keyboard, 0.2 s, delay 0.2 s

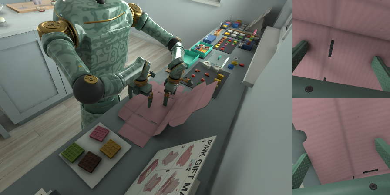R 13 582 608, 3 100 -1, 85 -3 -52, 110. L 184 595 660, 0 100 0, -51 0 -86, 109. Base. Camera 1389, 5 67 74, 100 -8 0

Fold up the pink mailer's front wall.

R> d8 r14 s5
